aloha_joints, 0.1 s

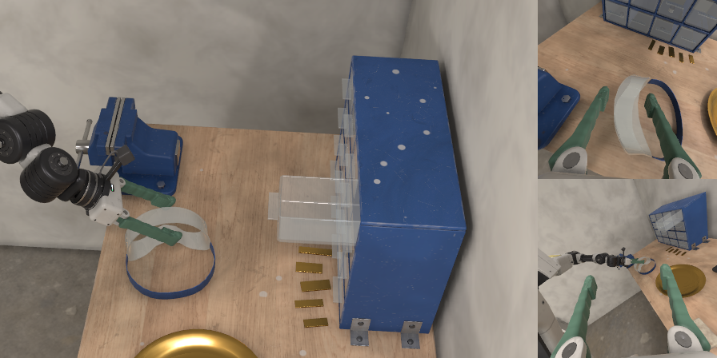R joints 64 37 -24 141 -57 -6 -74, 423 -11 1237, 21 96 -18, 90 -26 -34, 124. L joints 28 80 -32 121 -12 -48 -81, 555 528 943, 75 19 -63, 25 -97 1, 72. Torso joints 484. Camera 726 -414 2100, 1 68 -74, 100 4 4
[0.484, 1.395, -0.563, 2.115, -0.218, -0.842, -1.422, 0.58, 1.118, 0.639, -0.423, 2.467, -0.990, -0.113, -1.289, 1.00, 0.484]

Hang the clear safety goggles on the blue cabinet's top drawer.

[0.482, 1.398, -0.564, 2.115, -0.215, -0.837, -1.424, 0.25, 1.118, 0.639, -0.423, 2.467, -0.990, -0.113, -1.288, 1.00, 0.484]
